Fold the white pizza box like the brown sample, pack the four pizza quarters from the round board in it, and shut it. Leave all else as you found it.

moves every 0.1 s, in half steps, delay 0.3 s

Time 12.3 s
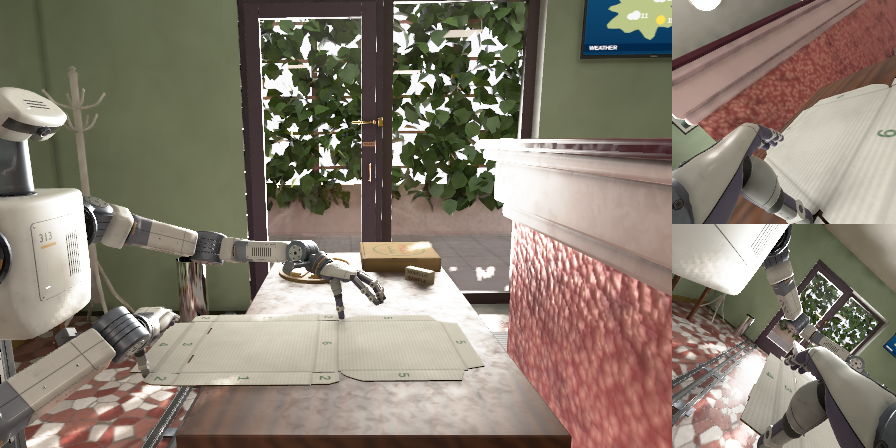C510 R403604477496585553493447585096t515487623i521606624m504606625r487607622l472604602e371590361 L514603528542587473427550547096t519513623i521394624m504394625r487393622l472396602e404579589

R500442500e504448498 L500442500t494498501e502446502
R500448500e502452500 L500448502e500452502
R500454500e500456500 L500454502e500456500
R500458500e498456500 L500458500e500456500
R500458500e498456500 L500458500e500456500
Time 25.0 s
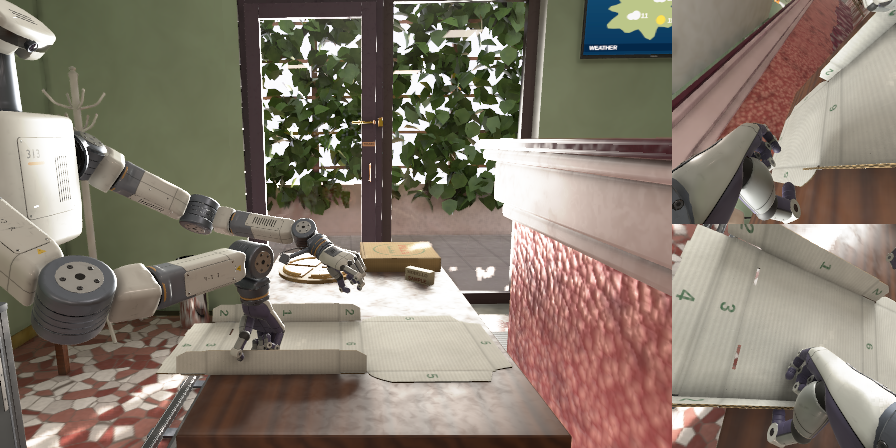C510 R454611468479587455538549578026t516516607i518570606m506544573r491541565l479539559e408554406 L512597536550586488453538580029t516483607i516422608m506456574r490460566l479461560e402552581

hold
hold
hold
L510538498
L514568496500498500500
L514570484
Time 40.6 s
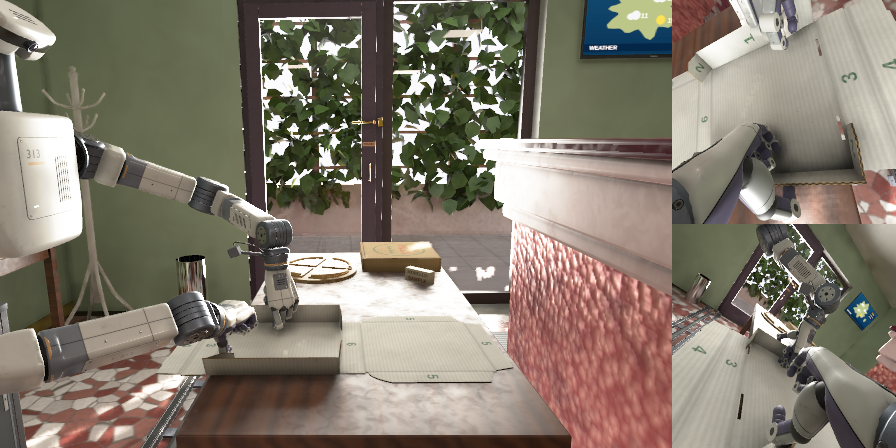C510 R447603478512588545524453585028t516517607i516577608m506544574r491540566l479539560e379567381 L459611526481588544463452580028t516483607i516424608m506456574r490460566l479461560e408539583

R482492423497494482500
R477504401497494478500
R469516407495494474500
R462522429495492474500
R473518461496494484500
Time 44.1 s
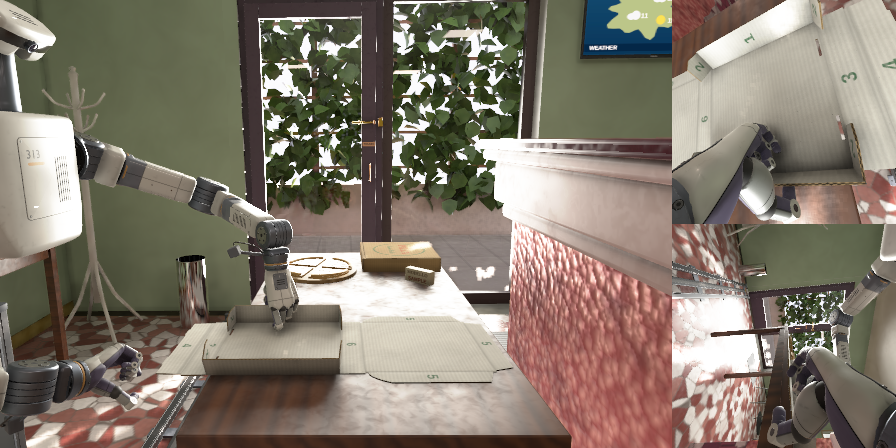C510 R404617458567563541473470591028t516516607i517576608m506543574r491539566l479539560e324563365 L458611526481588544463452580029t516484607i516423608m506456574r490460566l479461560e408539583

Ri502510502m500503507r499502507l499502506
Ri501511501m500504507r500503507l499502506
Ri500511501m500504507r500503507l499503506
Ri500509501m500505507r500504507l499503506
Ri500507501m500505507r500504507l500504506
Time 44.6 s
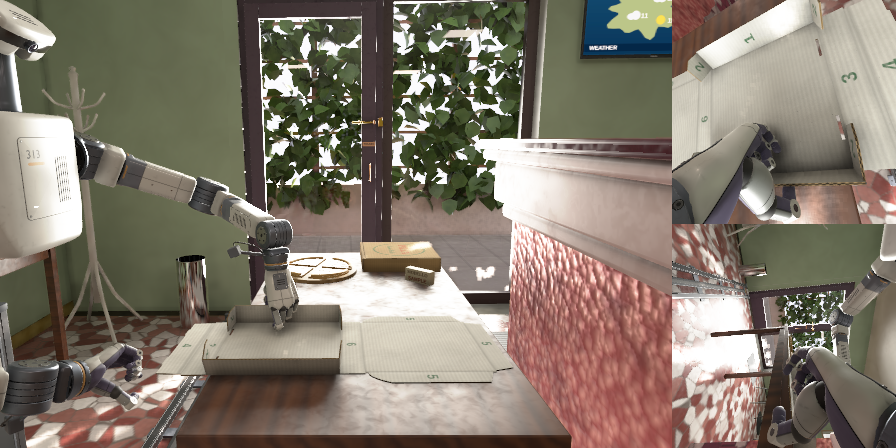C510 R404617458567563541473470591032t516516607i522581613m505545585r488541578l477540570e325563365 L458611526481588544463452580029t516484607i516423608m506456574r490460566l479461560e408539583

Ri500505501m500506507r500505507l500504505
Ri500504501m500506506r500505506l500505505 Lt501500499
Ri500504501m500507506r500506506l500505505 Li499484503
R504522502i500504501m500507506r499506506l500505505
R504556508i500504501m500508506r500507506l500506505
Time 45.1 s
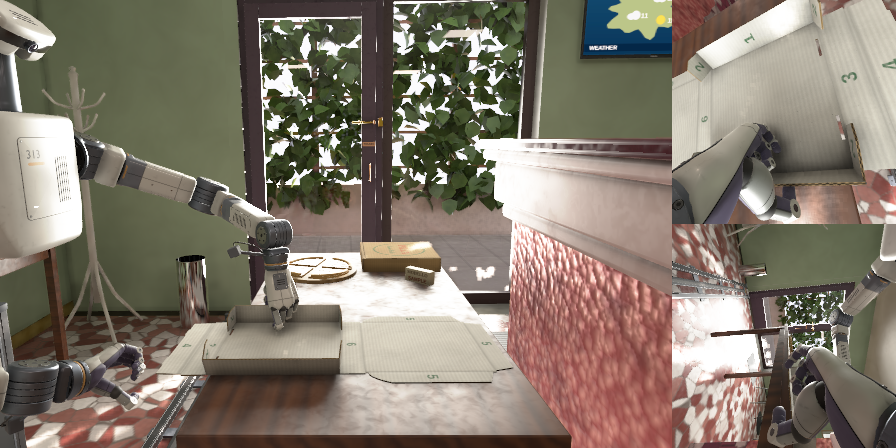C510 R404617458567563541473470591042t516516607i522594615m505552596r488546588l477545579e325563365 L458611526481588544463452580029t516484607i516423608m506456574r490460566l479461560e408539583

R504586512i500504501m500508505r500507506l500506504e486548554 Li499484502
R504596514i500504501m500509505r500508505l499506504e490550562
R508586516i501504501m500509504r500508505l499507504e498544556
R514568516i501504500m500509504r500508504l499507504
R533544521i500504500m500510504r500509504l499507503
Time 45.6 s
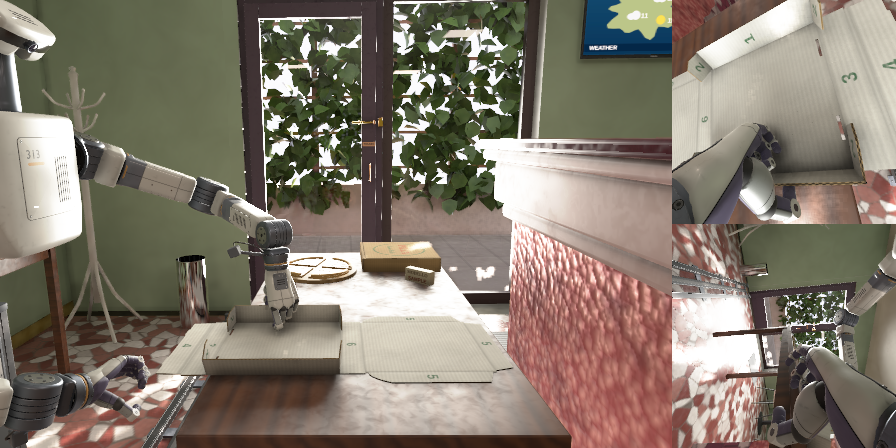C510 R404626459567562541473469591052t516516607i522601617m505565607r488557599l476554587e323569372 L459611526481588544463452580028t516483607i516424608m506456574r490460566l479461560e408539583

R559524528i500504500m500510503r500509504l499508503
R565494526500498500500i500504500m500510503r499509503l499508502
R542462513500496500500i500504500m500511502r499510503l499508502
R520440499500494498500i500504500m500511501r499510502l499508501e527476459
R516432494500490496500i500504500m500511501r500510502l499508501
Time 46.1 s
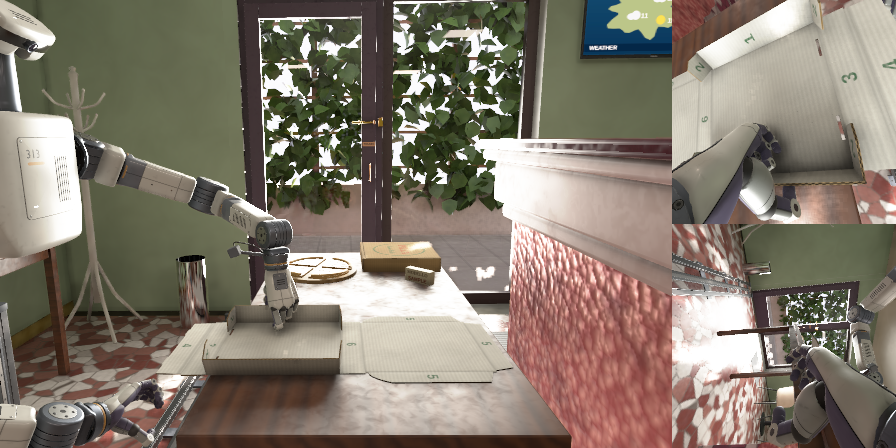C510 R409640465567562541473469591063t516516607i523608617m505580613r488571607l475565593e326578383 L459611526481588544463452580028t516483607i516423608m506456574r490460566l479461560e408539583

R526434493500488494500i500504499m500511500r500510501l499509501 Lt500501500
R532438493500488494500i500505499m500509500r500510501l499509500
R540440491498490498500i501505499m500507501r500508501l499509500
R544442489496492500500i501504499m500505501r500506501 Li499484501
R550444485496492502500i501505498m500504501r500505501l499503501 L498524500t500500499
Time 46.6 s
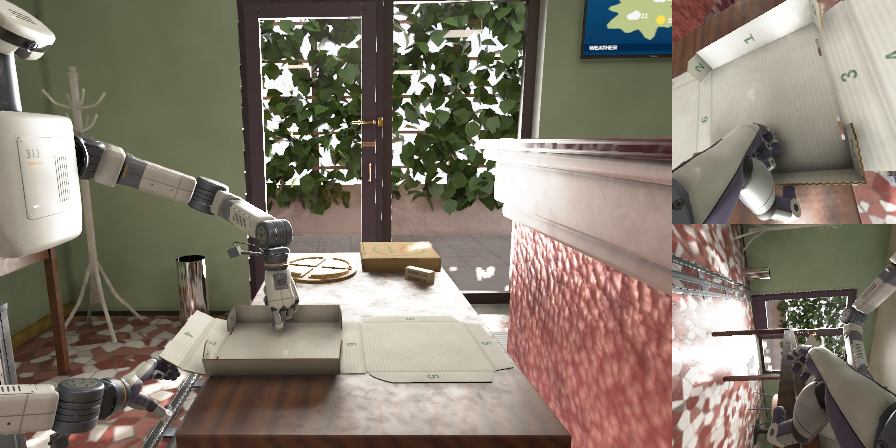C510 R416627466566560545466471589075t516516607i523615617m505597616r487586610l473578596e335575376 L459611526481588544463452580029t516484607i516424608m506456574r490460566l479461560e408538583

R552452485496490502500i500505498m499504501r499504501l498498503
R560458488500484498500i500505498r499504501l497496504e558490496
R564464492506478494500i500505497m500503501r500504501l496496504e558502512 Lt500500499i499487502
R560470500510480492500i500505497m500503501l496496503e551510521
R544482513508488496500m500503501r500503501l496499502 Li499488502
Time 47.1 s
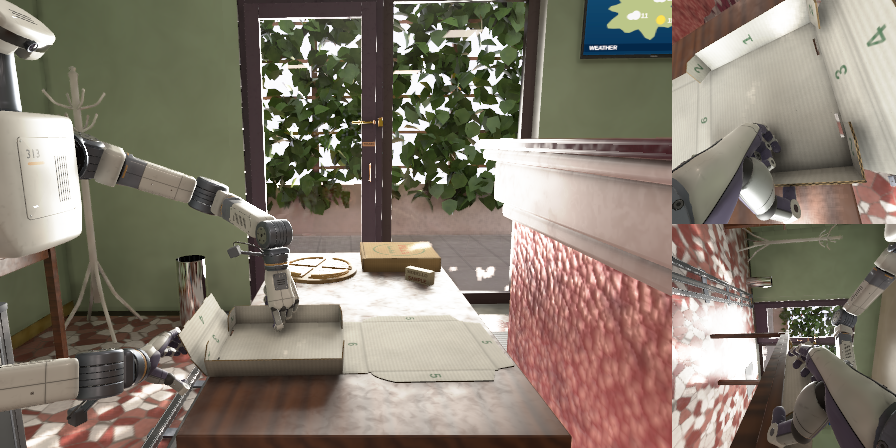C510 R426612463563561548458474587084t516516607i524623614m505607617r487597612l474586597e346570370 L459610526481588544463452580030t516484607i516422608m506456574r490460566l479461560e408538583

R529492529506498502500m500504501r500503501l497504501
R517498540502506506500m500504501r500503501l500509499 Lt500500499i499489502
R511502538502508506500i500501499m500504501r500504501l502510497 L498522504504500504500
R507504526m500504500r500504501l503510497 L496518506496502500500i499490503
R511506518m500504500r500504500l502509497 L502516504494502500500
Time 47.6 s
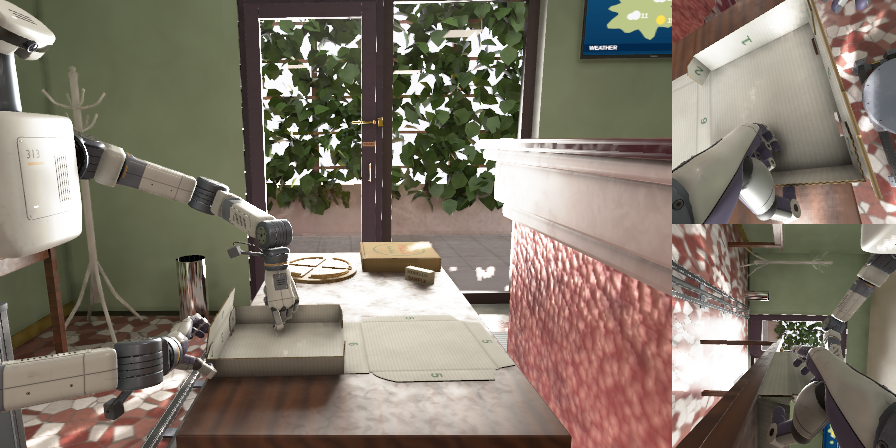C510 R436605465559556559446472580090t516516607i524630611m504612619r487603614l471585601e357571374 L459610526481588544463452580030t516484607i516421608m506456574r490460566l479461560e408539583

R524506517i500503498m500504500r499504500l500504499 L516514504i499491503e506498492
R534506513m500504500r499504500l496500502 L526514501i499492502e517496476
R538506509 L532514497
R532504505i500499501m500504500r499503500l496497504 L526514495i499492502
R520504507m500504500r500503500l495496504
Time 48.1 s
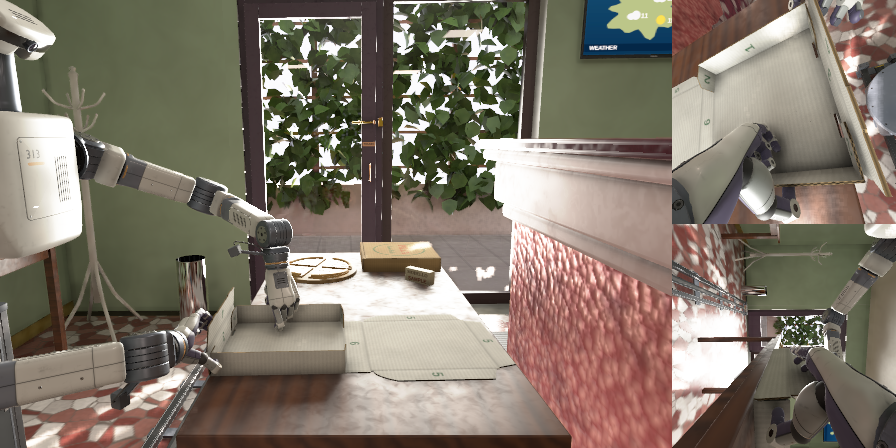C510 R438605469560557557450471582095t517515607i524630611m504619619r487609614l475600597e359572376 L460611527483590540462457582030t516483607i516421608m506456574r490460566l479461560e407539585

Rm500504499r500503500l495495504 Li500492502
Rm500504499r500503500l495498502
Rm500504499r500503500l497503499
Ri500501499m500504499r500504500l499509496
R506504506500500502500
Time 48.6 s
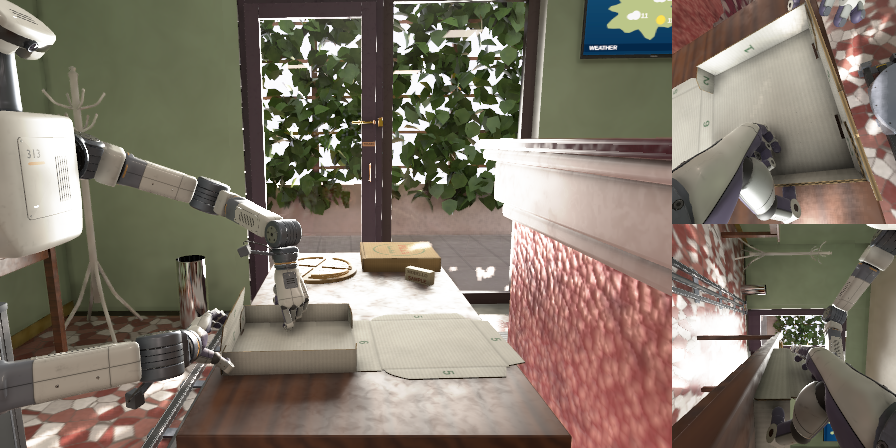C510 R443605469560557557450471581096t517515607i524630610m504625619r486615615l469597602e363573379 L465611526482590540463456582029t516484607i516422608m506456574r490460566l479461560e409538582

R516504506500508506500 L500518498512496506500i500492501
R524504507500518510500 L498522496518492511500
R524504507500526514500 L498524496518494509500
R520506509497528518500
R516506508495526520500i501503498m500503499r498505498l500500501 Li499491502
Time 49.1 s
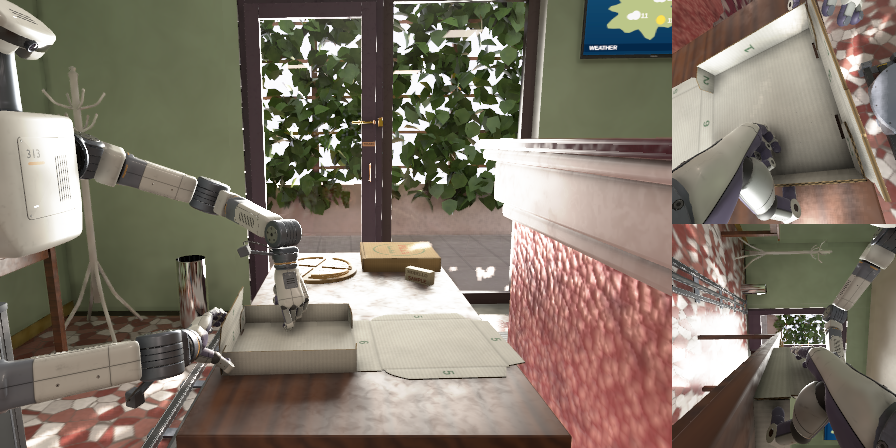C510 R444605469560557556452470582096t517515607i524629611m504630618r486620615l468605599e363573379 L465611526481589541462455581029t516484607i516423608m506456574r490460566l479461560e410538581

R516506506493524524500r496504499l501499501 Lt501498498
R518506505493520526500m500503499r493502500l502499502e534476485
R518506505491518528500i500499501m500503500r492499501e538476489 Li499491503
R518508505489516532500m499501501r492497503l500501500
R516510502489516534500r494495504l498505497 Lt502498498
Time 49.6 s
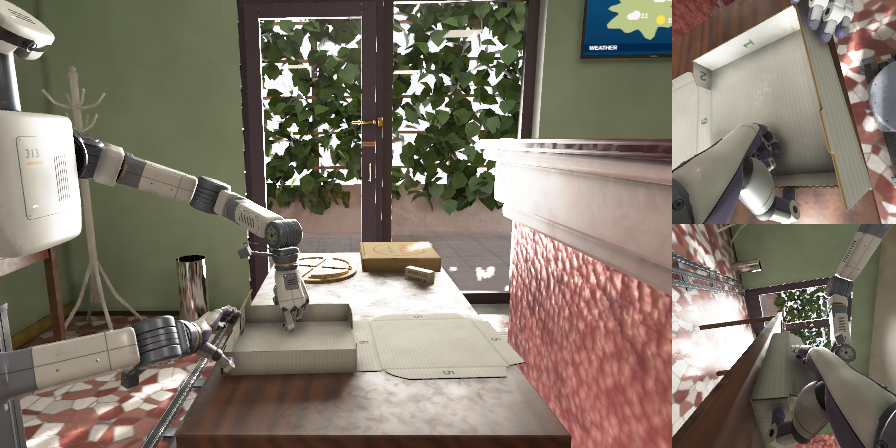C510 R447605470561567542473468591096t516515607i524631610m504633617r487627611l469606599e365571376 L465611526480588544461452578030t515485607i516424607m506456574r490460566l479461560e411538579

R516510502489514534500 Lt502497498
R514512502489510534500m498498501r507504498l497505497
R514512502489508534500i500501499m495495503r508509494l498504498 Lt502497497
R514514502489506536500i500504496m493493504r508509494l499503498
R514514502487506536500i499504496m491489506r509506495l499504497
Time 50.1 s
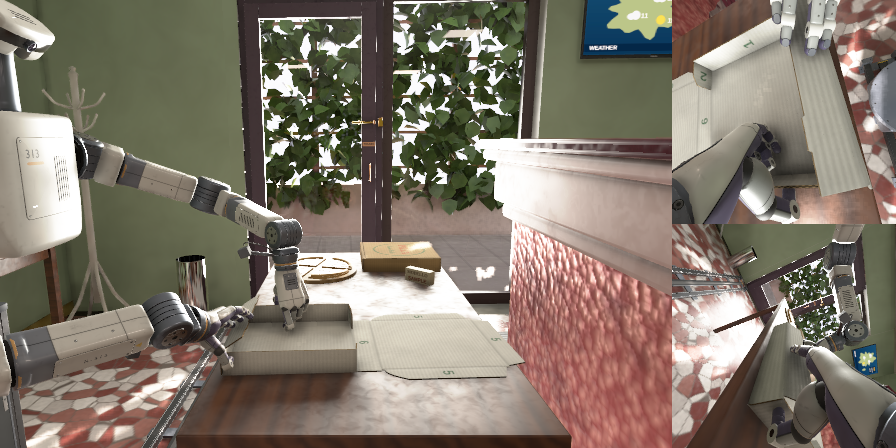C510 R448605470548583530491471595096t516515607i524630611m507639614r478626613l469610597e373566375 L465611526480588544461452578029t515484607i516423608m506456574r490460566l479461560e411538579

R514514500487506534500i498504496m491488507r502499500
R512514500487506534500i498504496r497497502 Lt503498497
R510516500485504534500
R510518500481502533500
R510518500479500529500i503503497m505498502r499498501
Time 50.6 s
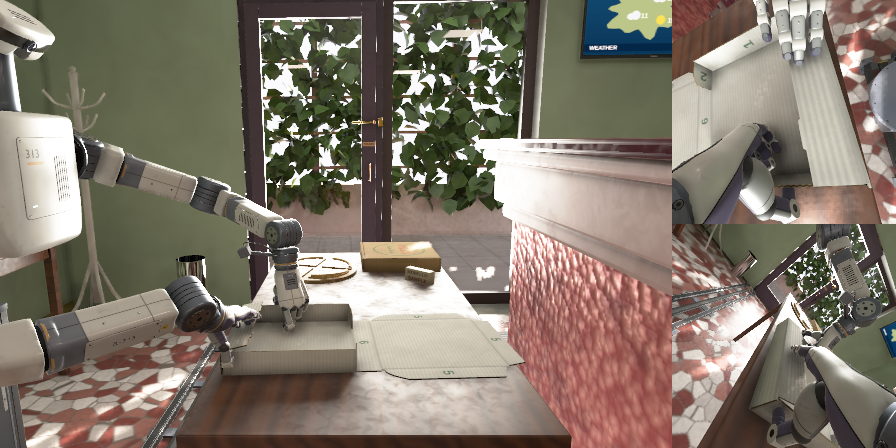C510 R448606470525594522501477597096t516515607i524632609m502638614r489635607l466616593e381564379 L465611526480588543461452579029t515483607i516423608m506456574r490460566l479461560e411538579

R508518500483500520500i505504496m509498503
R506516500490500512500i506504496m509496504
R500518500494500506500i504504496m508495504 Li499493503
Ri501504497m505493504
Rm502492504
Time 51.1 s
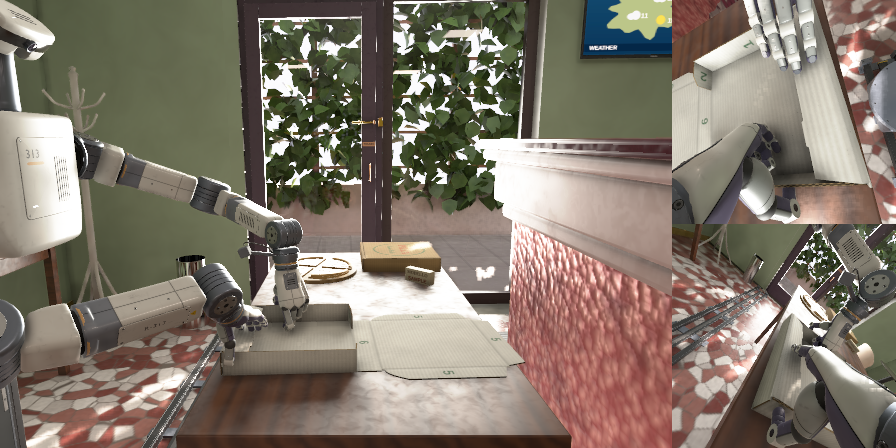C510 R448606470504599513505487599096t516516607i525633608m504638615r485631609l466617593e390561384 L465611526480588543461452579029t516483607i516423608m506456574r490460566l479461560e411538579

Rm496498500 Li499493502
Rm493498500 L498504498510496506500t503502500i498489505
R500514500m492497501 L498464500510492506500i498488505
Rm494494504 L500424498506484500500t503503500
Ri501501499m498493506 L502394500500474492500t500502501i499498501e499452532
